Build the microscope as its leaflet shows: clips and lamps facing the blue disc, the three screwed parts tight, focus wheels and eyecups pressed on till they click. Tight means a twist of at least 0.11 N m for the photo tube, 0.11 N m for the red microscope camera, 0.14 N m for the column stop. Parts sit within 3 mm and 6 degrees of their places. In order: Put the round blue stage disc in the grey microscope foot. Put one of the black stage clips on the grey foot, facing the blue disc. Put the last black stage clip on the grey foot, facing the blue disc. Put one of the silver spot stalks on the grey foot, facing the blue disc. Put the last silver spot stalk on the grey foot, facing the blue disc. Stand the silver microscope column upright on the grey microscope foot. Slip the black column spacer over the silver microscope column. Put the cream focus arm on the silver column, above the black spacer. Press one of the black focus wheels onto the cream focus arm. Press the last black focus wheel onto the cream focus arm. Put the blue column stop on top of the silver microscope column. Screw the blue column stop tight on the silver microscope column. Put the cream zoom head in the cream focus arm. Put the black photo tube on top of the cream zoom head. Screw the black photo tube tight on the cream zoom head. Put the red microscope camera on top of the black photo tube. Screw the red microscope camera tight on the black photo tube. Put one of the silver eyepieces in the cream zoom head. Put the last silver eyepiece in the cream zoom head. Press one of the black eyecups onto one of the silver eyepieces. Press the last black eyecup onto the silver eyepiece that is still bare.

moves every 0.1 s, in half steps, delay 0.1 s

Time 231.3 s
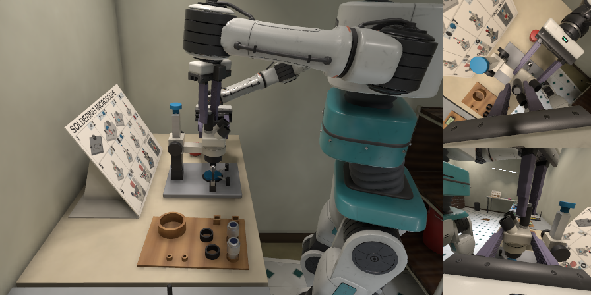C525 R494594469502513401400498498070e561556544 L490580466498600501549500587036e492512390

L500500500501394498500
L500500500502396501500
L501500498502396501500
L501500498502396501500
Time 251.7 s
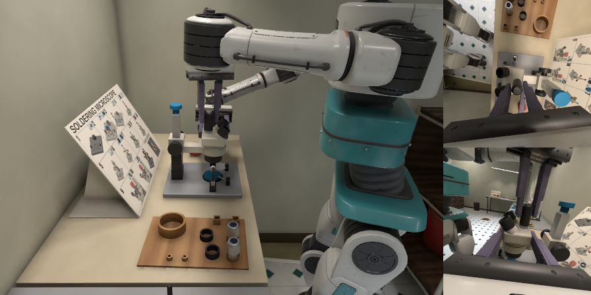C525 R493594469502513401400498498070e561556544 L490581465499600500404499472038e492516391

hold
hold
R502500501500500500514
R502500501500500500510
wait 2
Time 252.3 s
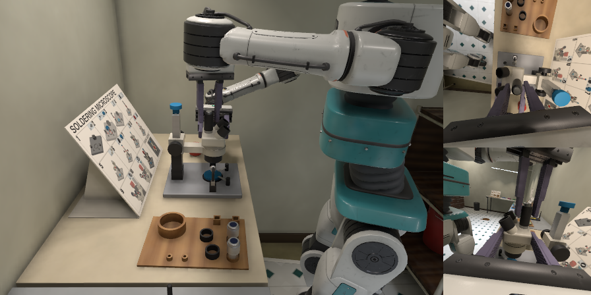C525 R494594469502513401400498498084e562556544 L490581465499600500404499472038e492516390

hold
hold
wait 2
R499496530 L502470501
R496494565504500502500 L503442499503498499500
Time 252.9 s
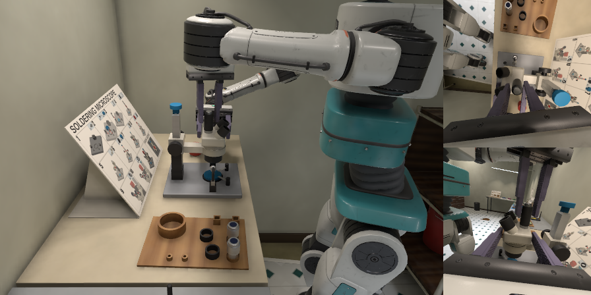C525 R494594470502513401400498498080e562556545 L490580465499600500404499472038e492515391

R493500585516498508500 L502438490509484500500
R487510589533496513486 L503454479516466499540
R478522576554492521500 L506484474527446495540
R472534560571486529500 L506510472536432490540
